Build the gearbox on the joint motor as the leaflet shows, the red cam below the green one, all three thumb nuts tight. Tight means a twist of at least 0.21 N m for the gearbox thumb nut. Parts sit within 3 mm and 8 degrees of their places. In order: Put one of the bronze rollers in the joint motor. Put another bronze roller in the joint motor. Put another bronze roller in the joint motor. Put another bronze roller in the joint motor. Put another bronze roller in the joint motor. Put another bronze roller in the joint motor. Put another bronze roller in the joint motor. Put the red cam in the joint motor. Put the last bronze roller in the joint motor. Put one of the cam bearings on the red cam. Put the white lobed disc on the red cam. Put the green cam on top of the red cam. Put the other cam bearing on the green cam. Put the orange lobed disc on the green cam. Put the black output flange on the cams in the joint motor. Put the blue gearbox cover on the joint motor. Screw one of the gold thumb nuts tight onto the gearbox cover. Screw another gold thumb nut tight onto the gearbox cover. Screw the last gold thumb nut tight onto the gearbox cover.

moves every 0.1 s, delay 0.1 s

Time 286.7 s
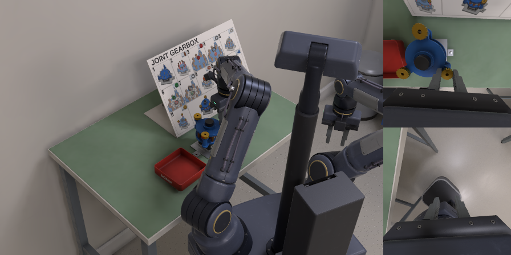C541 R615788564499600500595501470036e644707495 L528793595500600500583500556025e537707523

L499500499500557499500
L499500499500556499500
L500500499500557499500
L500500499500557499500e481497502
L500500499500557499500
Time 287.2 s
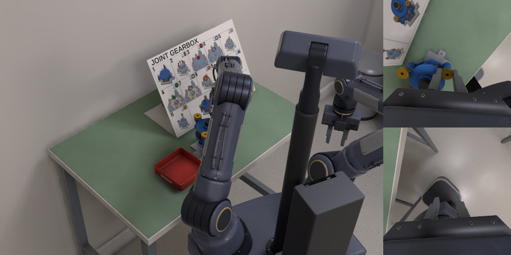C541 R615788564499600500595500470036e644707495 L528794595500600500590500456025e526704524

L500500499500556499500
L500500499500557499500
L500500499500556499500e483499504
L500500499500557499500
L500500499500555499500
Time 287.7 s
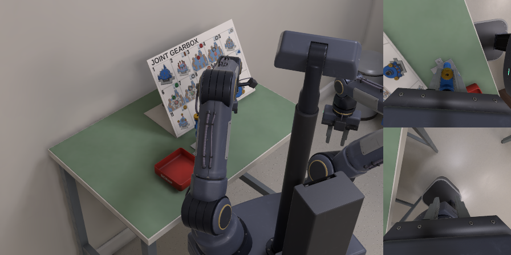C541 R615788564499600500595501470036e644707495 L528794595500600500508500400025e516703525

L500500499499550499500
L500499499499543499500
L500499499500534500500
L500499499500529500500e494501501
L500499499500523500500
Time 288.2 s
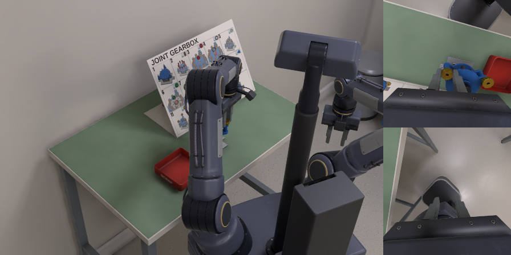C541 R615788564499600500595500470036e644707495 L528794595500600500436500423025e508704527

L500499499500518500500
L500499499500511500500
hold
hold
L499499499500503500510
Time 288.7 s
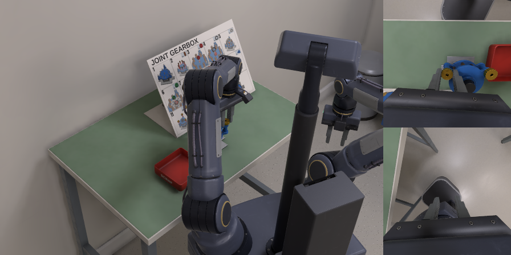C541 R615788564499600500595500470036e644707495 L528794595500600499423500436026e506704527

L499499499501503500507
hold
hold
L500499499499501499500
L500492498499500499500
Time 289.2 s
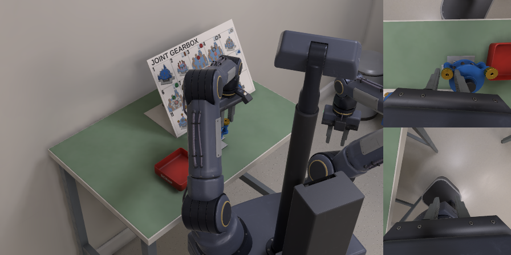C541 R615788564499600500595500470036e644707495 L528793595500600500422500438033e506704527

L498483498498497499500
L490473494494489497500
L479471490488480495507
L466475488482470491500
L458484489479464486500
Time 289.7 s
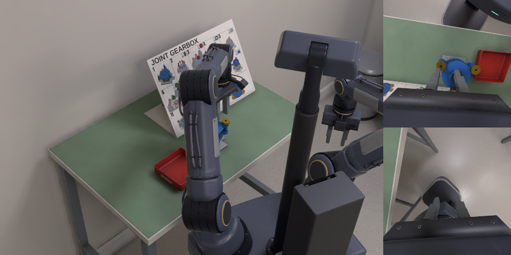C541 R615788564499600500595500470036e644707495 L522782593507599488436496424035e503703526

L456492492479461482500e469513512
L459496496480460480500
L464499501483460478500
L464501506486460476500
L465503510489461475500
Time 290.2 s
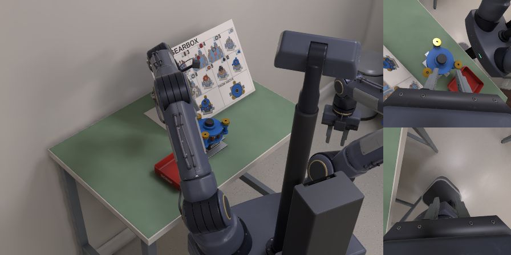C541 R615788564499600500595500470036e644707495 L501780591555581479496477403040e486710530

L464504514492461474500
L463505519496461473500e465514493
L460507523499461473500
L458511527502462474500
L459514528504465477500
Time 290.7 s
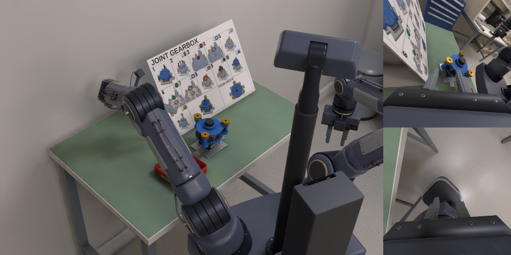C541 R615788564499600500595500470036e644707495 L481783601586543526545457422040e466718527

L470516523505474484500
L481516515504483490500
L493510507502492496500
L499504502501497499500
hold
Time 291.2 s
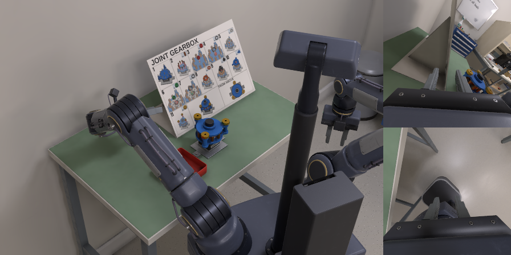C541 R615788564500600500595500470036e644707495 L469790609579523556559449437040e455727526

L501499499
hold
hold
L501499500
L502499500
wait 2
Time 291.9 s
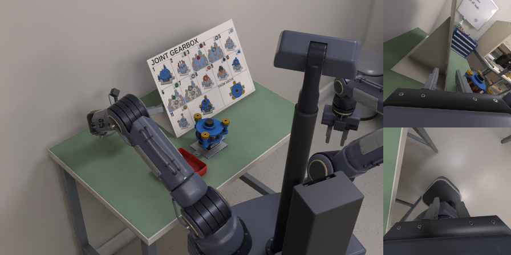C541 R615788564500600500595500470036e644707495 L469790609579522557559450437040e456726526

hold
L506500503
L513502508
L518504511
L518504511
L515502508
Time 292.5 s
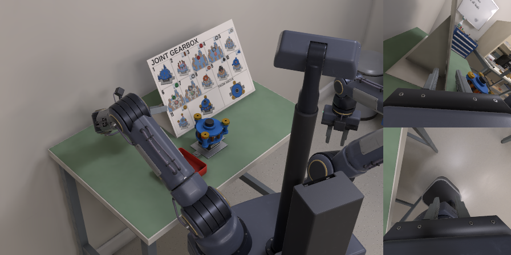C541 R615788564500600500595500470036e644707495 L474791613579522557559450437040e457727528

L511502506
hold
hold
hold
L500499499500500500460
hold
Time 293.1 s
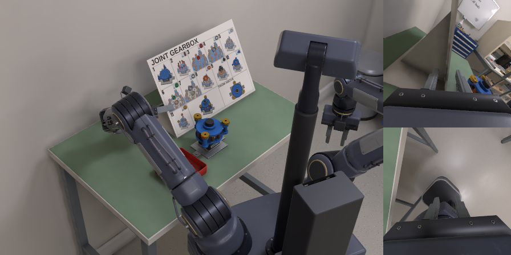C541 R615788564500600500595500470036e644707495 L478792616579522557559450437040e458727529

hold
hold
hold
hold
L498499497e502500501
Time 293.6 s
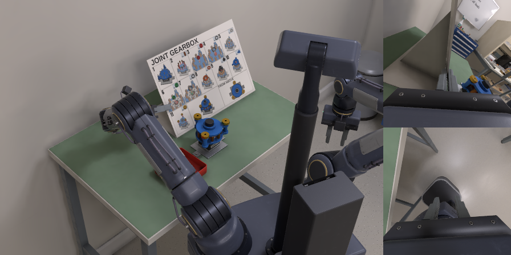C541 R615788564500600500595500470036e644707495 L478792616579522556559450437003e458728529

L494499493e501499499
L489499489
L485499486
L483499483
L482499481
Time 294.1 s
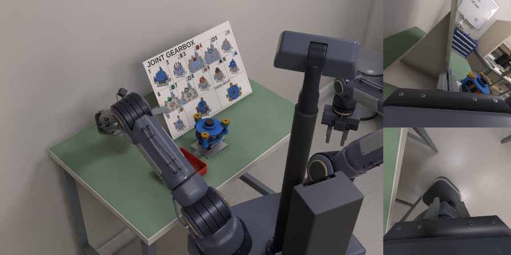C541 R615788564500600500595500470036e644707495 L474792612580522556559450437002e457727528

L479499480
L477499479
L475499477
L474499475
L474499474
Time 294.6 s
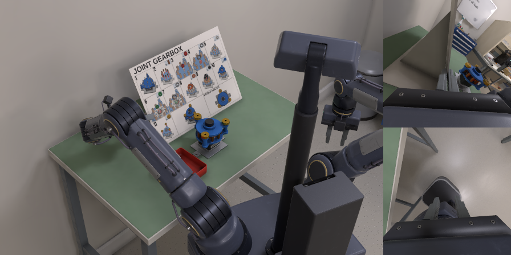C541 R615788564500600500595500470036e644707495 L463792601580522556559450437002e453727522

L473499474e492501491
L473500474e492502492
L472500474e491504490
L472500474500499500500e491505489
L472499474
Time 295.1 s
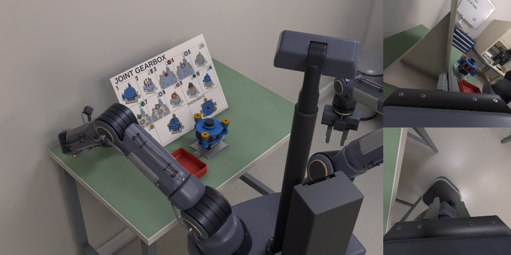C541 R615788564500600500595500470036e644707495 L448792587580522556559450437002e448728516

L473499474
L474499475
L475499476
L475499476
L477499478
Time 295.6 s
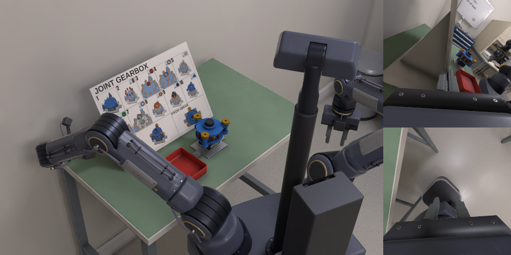C541 R615788564500600500595500470036e644707495 L434792574579522557559450437002e443732511

L479499480
L481499481
L483499483e490508485
L486499485e490508484
L488499487e492507487
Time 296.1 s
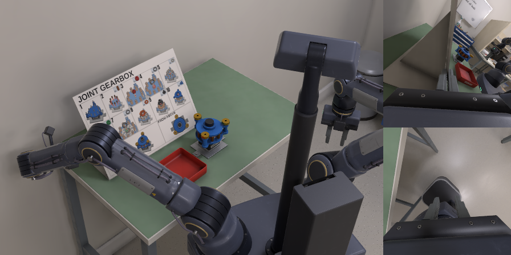C541 R615788564500600500595500470036e644707495 L423792563579522557559450437002e437737505

L492499492500500500537e495505492
L497499496
hold
hold
hold
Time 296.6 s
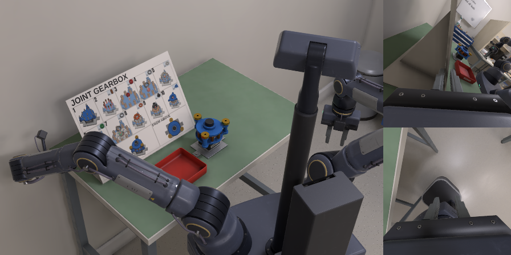C541 R615788564500600500595500470036e644707495 L419792559579522557559450437021e435739501

hold
L497499497
L492497494e495506491
L485495489e492510485
L478493484e490515483
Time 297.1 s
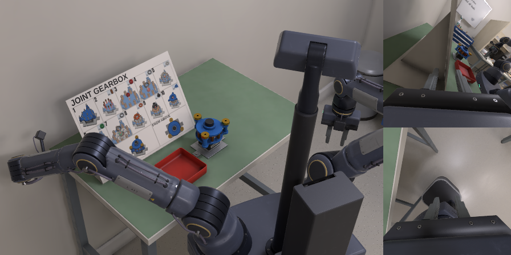C541 R615788564500600500595500470036e644707495 L417792558579522557559450437039e434740500

L478493479500497500527
L482496475500494500500
L488498473501489500500e502489472
L495499472500484500500e507477465
L500498473500482500500
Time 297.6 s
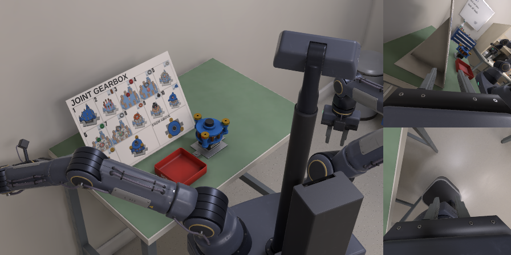C541 R615788564500600500595500470036e644707495 L407790547574522563564450442056e431742490

L504498477500482501500
L505500484500486501500
L503500492500493500500
L501499498500498500500
hold
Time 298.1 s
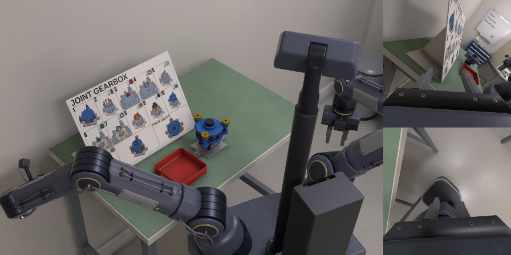C541 R615788564500600500595500470036e644707495 L408789537555522581577450461066e438730478

hold
hold
L501500500
hold
hold
hold
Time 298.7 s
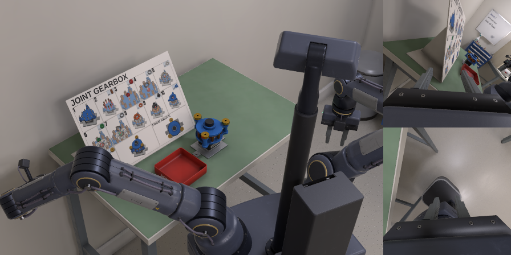C541 R615788564500600500595500470036e644707495 L408790537555522581578450461066e438730478

hold
hold
hold
hold
hold
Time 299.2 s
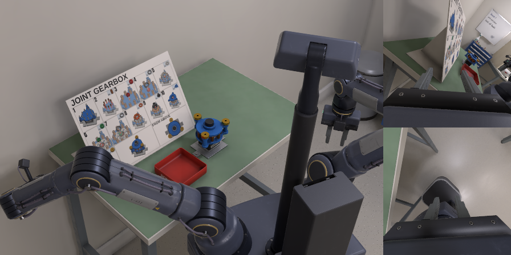C541 R615788564500600500595500470036e644707495 L408790537555522581578450461066e438730478

done
